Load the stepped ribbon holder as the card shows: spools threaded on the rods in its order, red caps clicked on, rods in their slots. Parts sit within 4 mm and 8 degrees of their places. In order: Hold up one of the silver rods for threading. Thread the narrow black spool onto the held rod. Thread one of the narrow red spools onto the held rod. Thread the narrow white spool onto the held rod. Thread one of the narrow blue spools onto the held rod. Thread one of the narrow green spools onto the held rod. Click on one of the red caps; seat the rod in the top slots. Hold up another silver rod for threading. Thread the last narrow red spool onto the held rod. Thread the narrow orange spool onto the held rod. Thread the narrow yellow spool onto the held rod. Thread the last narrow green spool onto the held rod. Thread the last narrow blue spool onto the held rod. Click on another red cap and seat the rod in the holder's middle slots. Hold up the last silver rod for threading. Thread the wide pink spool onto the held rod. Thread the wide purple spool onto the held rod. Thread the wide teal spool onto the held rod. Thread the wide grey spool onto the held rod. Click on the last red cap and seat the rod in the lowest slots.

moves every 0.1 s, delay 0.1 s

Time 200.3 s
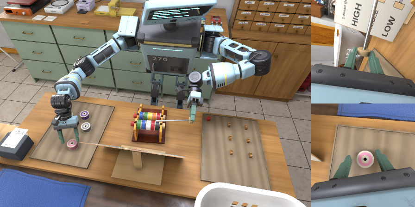C546 R392724394510586451402501481062e392683498 L541690402486541410499591541030e623644456

R499511503
R499522505
R499525504
R499520501500500501500
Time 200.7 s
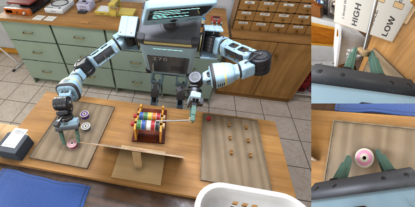C546 R392730395510586451402501481062e392685499 L541690402486541410499591542030e623644456

R500512500
hold
hold
hold
R500500500500500500460
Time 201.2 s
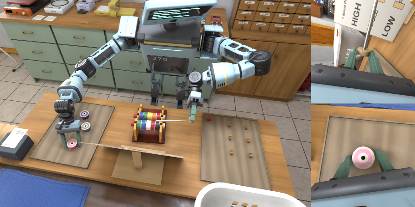C546 R392734395509587451402500481062e393687500 L541690402486541410499591542030e623644456

R500500500500500500460
R500500500500500500460
R500500500500500500490
R500500500500500500490
R500500500500500500490
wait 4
R500488500
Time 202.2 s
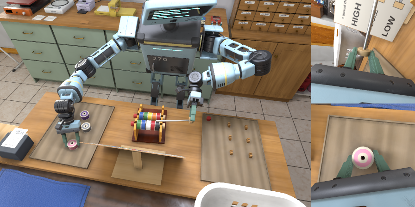C546 R392734395509587451402500481051e393687500 L541690402486541410499591542030e623644456

R503476500501501498500
R515468501503503492500
R529467502506505486500
R541472503508508480500
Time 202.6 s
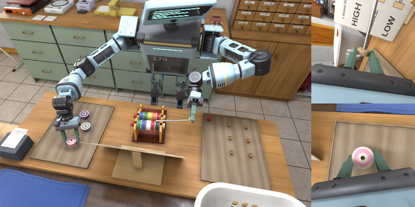C546 R395726396513587452402505483051e392684499 L541690402486541410499591542030e623644456

R550478503510510475500
R553480503511511473500
R554479503511511473500
R554479503511510473500
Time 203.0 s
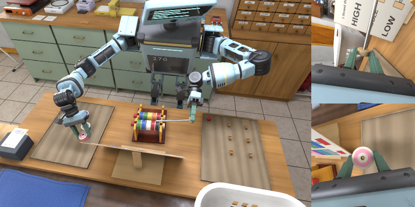C546 R415715397537585462408540500051e395683495 L541690402486541410499591542030e623644456

R554479503511510473500
R553479502511511474500
R552478502511511474500
R552478502511511473500
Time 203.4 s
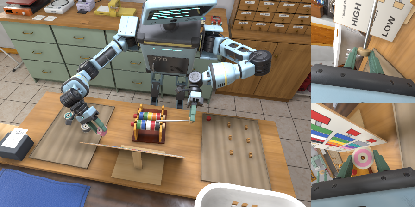C546 R438706399562571468432570523051e399687492 L541690402486541410499591542030e623644456

R552477501510511473500 L498500500
R552477501510511473500 L491499500
R550477501511510474500 L483499500
R549480501509509477500 L479500501
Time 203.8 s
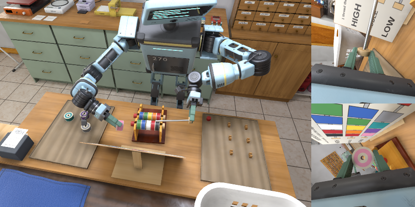C546 R458697400579551466464583543051e403694491 L541690402486541410499591542030e621644456

R545484500507508481500 L478500500
R536491500504504488500 L481499500
R526496501 L484499500e482498494
R514499501500501499500 L491500500e491498497
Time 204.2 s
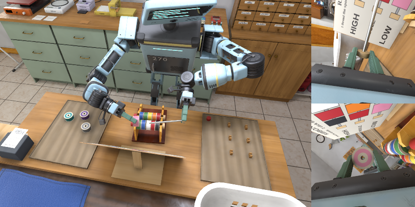C546 R480688401588529462498582557051e409700491 L531690402486541410499591542030e612645451

L497500500e496500499
Le499500500
hold
R499500501
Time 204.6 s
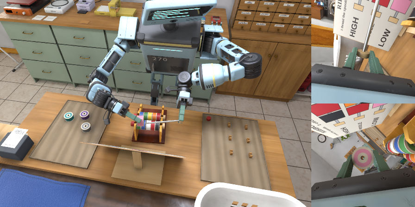C546 R484688401588528461499582557051e410701490 L528690402486541410499591542030e610644450

R500497506 L499500499
R500491513 L498499498
R500487518
R499486520500499500500 L499500500
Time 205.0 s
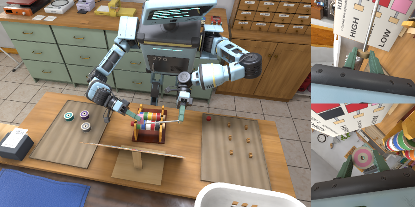C546 R484686404587528461499582557051e408701492 L528690401486541410499591542030e610644450

R500487517
R500491513
R500495507
hold
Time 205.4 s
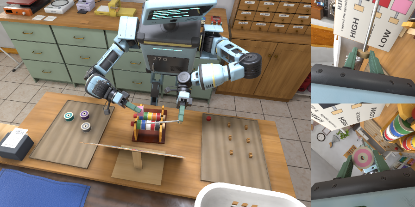C546 R484681411588529461498582557051e404700495 L528690401486541410499591542030e609644450

hold
hold
R501504493 L500496504
R501509486 L501493506
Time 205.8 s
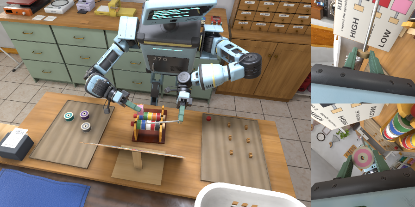C546 R483681412588529461498582557051e404700495 L528690401486541410499591542030e609644450

R500513482 L501495504
R500515480
R500513483
R500509488
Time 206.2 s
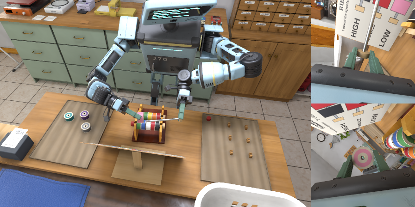C546 R484687404588528462498582557051e408701492 L528688403486541410499591542030e610643451

R500505494
hold
hold
hold
hold
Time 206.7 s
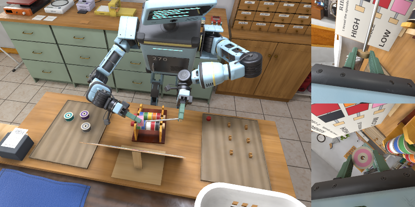C546 R484688401588528461499582557051e410701490 L528688403486541410499591542030e610643451

L498499500
L496499500
L495499500
L495499500
L495500500
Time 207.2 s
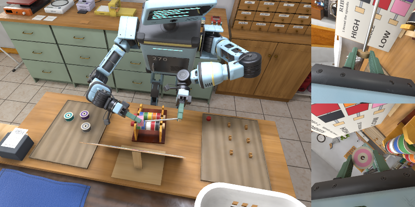C546 R484688401588528461499582557051e410701490 L527688403486541410499591542030e608643450

L496500500
L496500500
L496500500
hold
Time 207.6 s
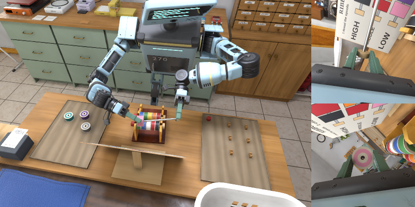C546 R484688401588528461499582557051e410701490 L525688403486541410499591542030e607643449

hold
hold
L490500500
L478500500
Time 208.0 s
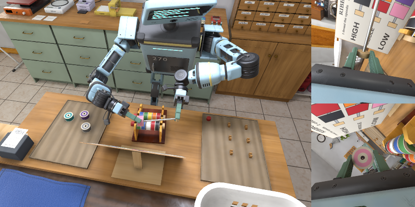C546 R484688401588528461499582557051e410701490 L524688403486541410499591542030e606643449

L469500499e469499493
L466500499e465499494
L465500499e464501495
L466500500499500501500e467503496
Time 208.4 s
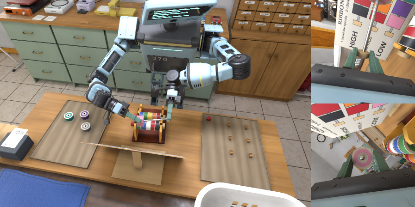C546 R484688401588528461499582557051e410701490 L512688402486541410500591542030e594643446

L472498500e473502498
L479499500
L489498500
L496499501
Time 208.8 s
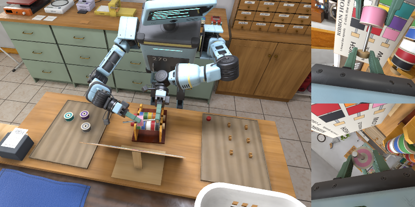C546 R484688401588528461499582557051e410701490 L500688402487541410500591541030e581644445

hold
hold
R501502500501500501511
hold
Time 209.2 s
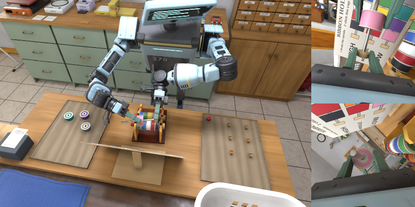C546 R484688401588528462499582557051e410701490 L499688402487541410499591541030e581644445

hold
hold
hold
hold
R490496504 L513501500
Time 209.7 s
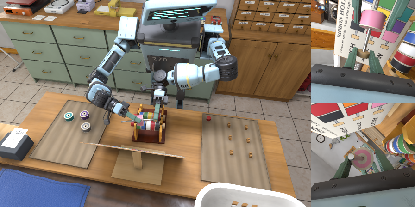C546 R484689401588529462498582558062e410701490 L499688402486540410499591541030e581644445

R479494509499500501500 L526501499500501501500
R469496516497498505500 L537501499500502502500
R462500521496496510500 L543502499500502502500
R458507523494493516500 L545502499500502502500e549497510
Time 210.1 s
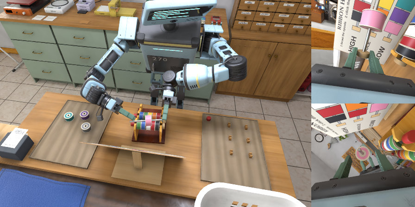C546 R476687405587531462495583556062e405700494 L509689402484540410498591541030e592644446

R457514525491491522500 L546502499500502502500
R456516525490490524500 L545502499
R456518525490489525500 L543503499500501501500
R455517525490489525500 L534501499500502501500
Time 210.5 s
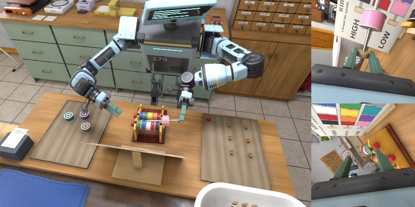C546 R454693417577554467460582540062e394693503 L531690402480540410497591541030e613645452

R455517525490489525500 L525501499
R454516524490490525500 L513500500500500501500
R454516524491490525500
R454516524491490525500
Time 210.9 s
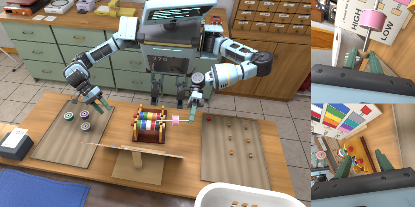C546 R434700427558574467427565519062e384687514 L540690402478540411497591541030e626647458

R454516523490490525500
R454514523490490525500
R453513523490490525500 L500500500
R453514523490490524500
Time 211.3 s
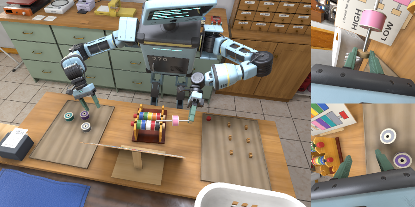C546 R414707437533586461406535497062e377679529 L540690402478540411497591541030e626647458

R456515521491490523500
R466523517493492519500
R477530511495495513500
R488529505497497506500
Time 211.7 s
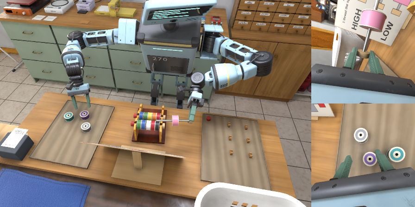C546 R397716445512587452402504482062e373667546 L540690402478540411496591541030e626647458

R496522502499499502500
R499511501
hold
R500500500
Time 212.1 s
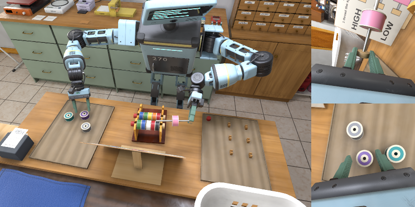C546 R395724446510587451402500480062e373666548 L540690401478540411497591541030e626647458

hold
R500501500
R500507501
R500515502
R500518501
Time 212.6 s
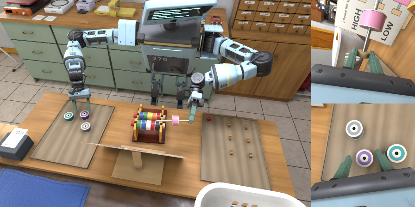C546 R395726446510587451402500481062e373666548 L540690402478540411496591541030e626647458

R500518501
R500517501
R500513500
R500507500
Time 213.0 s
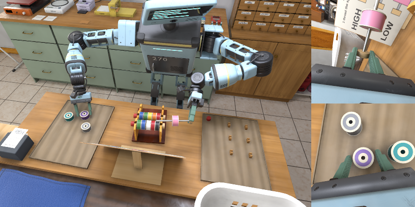C546 R395734446510587451402500481062e374668547 L540690402478540411497591541030e626647458

hold
hold
R500500500
R500500500500500500460
R500500500500500500460
R500500500500500500460
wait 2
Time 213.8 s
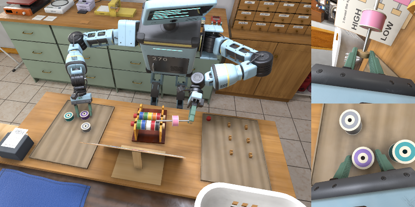C546 R395735446510587451402500481062e374669547 L540690402478540411497591541030e626647458

hold
R500500500500500500490
R500500500500500500490
R500500500500500500490
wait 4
R501489500
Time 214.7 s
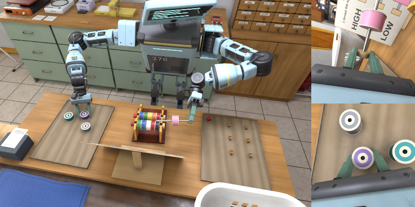C546 R395735446510587451402500481050e374669547 L540690402478540411497591541030e626647458

R503477499501501499500
R512469494503503494500
R523468488505505488500
R534473481507507482500
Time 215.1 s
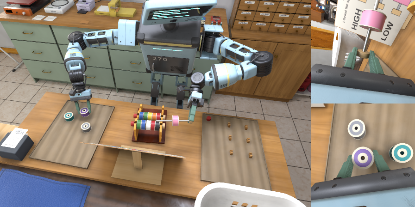C546 R397727445512587452402504483050e374668547 L540690402478540411496591541030e626647458

R542480477509509478500
R546484475510509476500e511529459
R546483475509509476500e505513477 Le500496500
R545482475509510477500e515521462
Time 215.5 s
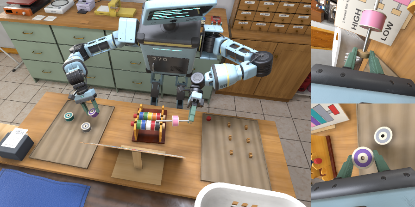C546 R417716435537585462408540499050e377681532 L540690401479540411496591541030e626647458

R545481475510510477500e519525460
R546483474510509476500
R544481474509510477500
R544480474509510477500
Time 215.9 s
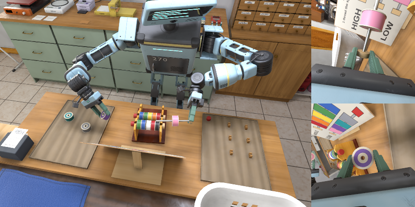C546 R437707424560574468428567520050e384689516 L540690401478540411496591541030e626646458

R544480474509510477500
R544480474509510476500
R543479474509510476500 L499500500
R543479473509510477500 L491500500
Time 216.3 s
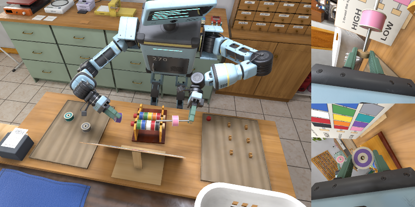C546 R456698413578554468460582540050e394694503 L540690401478540411497591541030e626646458

R543480474509509477500 L483499500
R542483477508508480500 L479499500
R539486481506507484500 L478499500
R533492489503505490500 L481499500
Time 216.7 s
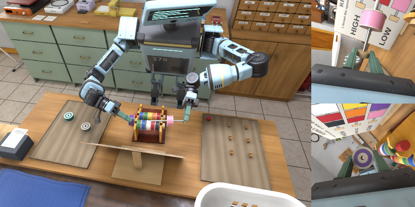C546 R475690403587533463492583555050e405699493 L533690401479540411497591541030e620646454

R524497497501502496500 L484500501e484498493
R513499500 L491500501e489496497
L497500500e497499499
hold
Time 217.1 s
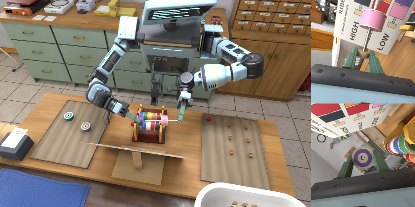C546 R484688401588528461499582557050e410701490 L527690401479540411497591541030e613645451

hold
hold
hold
L499499501
L498499501
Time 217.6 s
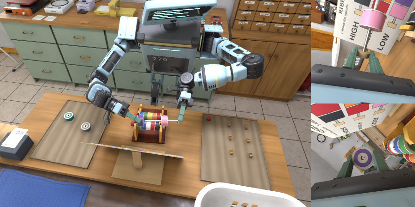C546 R484688401588529461499582557050e410701490 L527690401478540411497591541030e613645451

L496499500
L495499500
L495500500
L495500500
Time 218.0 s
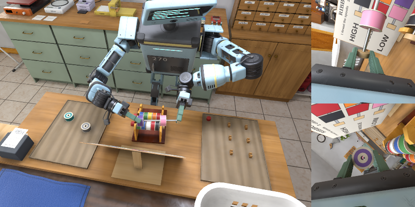C546 R484688401588529461498582557050e410701490 L525690401478540411497591541030e612645451

L495500500
L494500500
L495500500500501500500
hold
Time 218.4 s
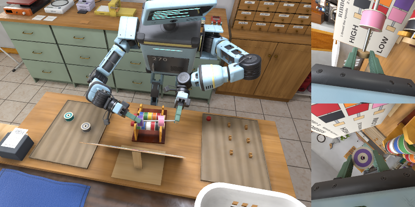C546 R484688401588529461498582557050e410701490 L523690401479540411496591541030e609646450

hold
hold
L489499500
L477499500
L469500500e468498492
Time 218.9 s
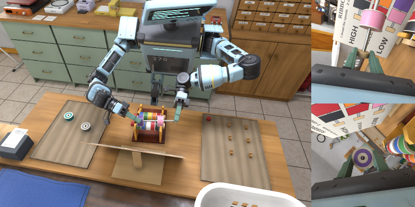C546 R484688401588529461498582557050e410701490 L521690401478540411497591541030e607646449

L466500499
L464500499
L466500500
L472500500
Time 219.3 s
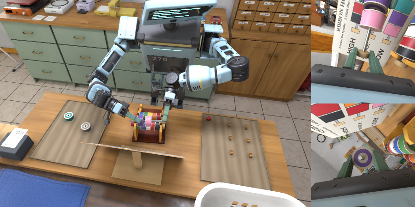C546 R484688401588529461498582557050e410701490 L507690401478540411497591541030e593646446

L479499500
L488499500
hold
hold
